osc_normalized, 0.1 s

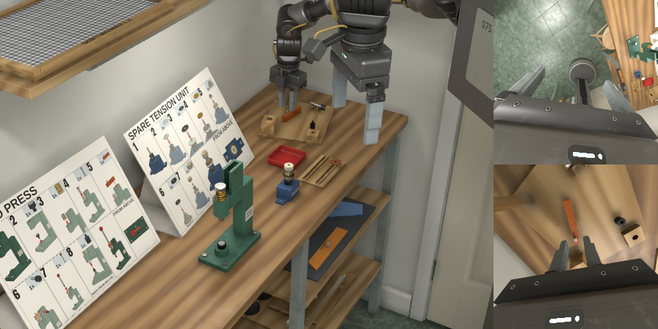R 303 -771 66, 0 0 -100, -55 84 0, 29. L 577 262 618, 0 0 -100, 0 -100 0, 110. Camera 1035 1192 1189, -25 -80 -54, -96 29 0

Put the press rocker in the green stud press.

[0.000, 0.000, 0.000, 0.000, 0.000, 0.000, 0.47, 0.000, 0.000, 0.000, 0.000, 0.000, 0.000, -1.00]
